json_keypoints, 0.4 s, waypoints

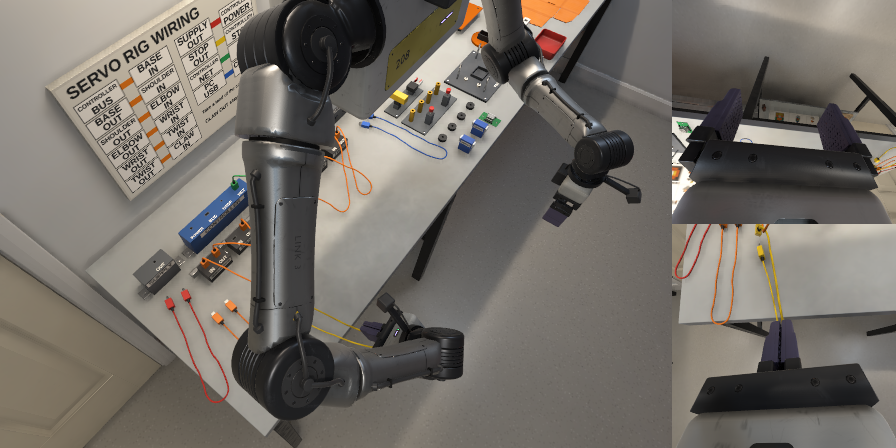R 227 -285 888, -76 -8 -64, -10 99 0, 1. L 402 198 944, 0 0 -100, 0 -100 0, 94. Base. Camera 339 -540 1760, -32 40 -86, 79 61 0
{"right": {"points": [319.1, -276.2, 964.4, 228.4, -295.9, 887.6, 226.3, -275.1, 887.6]}, "left": {"points": [402.5, 197.7, 1063.9, 402.4, 140.7, 943.9, 402.4, 254.7, 943.9]}, "base": [0.0, 0.0, 0.000]}

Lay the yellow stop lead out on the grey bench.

{"right": {"points": [353.8, -147.3, 939.5, 270.4, -201.6, 871.6, 261.2, -183.8, 871.6]}, "left": {"points": [402.9, 197.5, 1063.7, 402.8, 140.5, 943.7, 402.9, 254.5, 943.7]}, "base": [0.0, 0.2, 0.000]}
